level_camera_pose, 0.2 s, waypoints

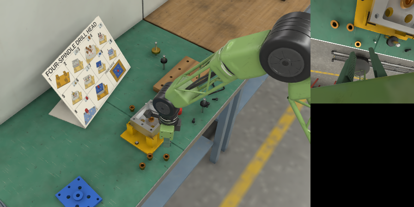R 49 1102 769, 0 100 0, 16 0 99, 36. Base. Camera 1202, 0 75 66, 100 0 0
R512776442500600500516500599036 B500500500

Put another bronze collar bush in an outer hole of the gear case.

R514784438500600500514500599036
